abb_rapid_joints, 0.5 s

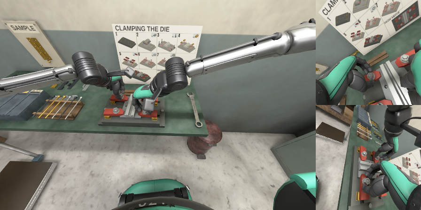R joints 125 35 -120 123 77 -36 41, 412 18 83, 0 -1 -100, 57 82 -1, 26, tips 15 26 125, 24 68 125, 6 68 125, -10 40 65, -21 39 59. L joints 92 53 -87 120 52 -75 69, 511 130 85, 1 0 -100, -100 4 -1, 25, tips 15 -27 124, 24 -67 125, 6 -67 125, -10 -41 63, -22 -40 56. Torso joints 231. Base. Camera 143 -8 428, 64 -7 -76, -9 -100 1
T_ROB_R: MoveAbsJ [125.3,35.3,-120.3,123.5,76.6,-35.8,40.7], vmax, fine, tool0;
T_ROB_R: g_MoveTo 26.4;
T_ROB_R: Set_thumb [14.9,26.4,124.6];
T_ROB_R: Set_index [24.2,67.8,125.0];
T_ROB_R: Set_middle [6.1,67.7,125.3];
T_ROB_R: Set_ring [-9.8,40.2,65.0];
T_ROB_R: Set_little [-21.2,39.0,59.1];
T_ROB_L: MoveAbsJ [92.4,53.3,-87.3,119.8,51.7,-74.9,69.1], vmax, fine, tool0;
T_ROB_L: g_MoveTo 24.8;
T_ROB_L: Set_thumb [15.2,-27.1,124.5];
T_ROB_L: Set_index [23.9,-66.5,125.5];
T_ROB_L: Set_middle [6.4,-67.2,125.4];
T_ROB_L: Set_ring [-9.8,-40.7,62.8];
T_ROB_L: Set_little [-21.8,-40.2,56.4];
Set_torso [231.3];
Set_base [0.0,0.0,0.0];

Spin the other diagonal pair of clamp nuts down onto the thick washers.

T_ROB_R: MoveAbsJ [125.2,35.9,-121.1,120.7,88.1,-31.6,22.1], vmax, fine, tool0;
T_ROB_R: g_MoveTo 26.7;
T_ROB_R: Set_thumb [15.1,26.8,124.6];
T_ROB_R: Set_index [24.2,67.9,125.0];
T_ROB_R: Set_middle [6.1,68.5,125.3];
T_ROB_R: Set_ring [-9.8,40.0,66.4];
T_ROB_R: Set_little [-20.8,38.8,59.4];
T_ROB_L: MoveAbsJ [91.3,49.4,-86.2,118.9,48.8,-83.8,79.4], vmax, fine, tool0;
T_ROB_L: g_MoveTo 26.0;
T_ROB_L: Set_thumb [15.2,-26.1,124.5];
T_ROB_L: Set_index [23.8,-67.4,125.7];
T_ROB_L: Set_middle [6.6,-67.5,125.4];
T_ROB_L: Set_ring [-9.8,-40.7,64.9];
T_ROB_L: Set_little [-21.7,-39.5,59.1];
Set_base [0.0,0.1,0.0];
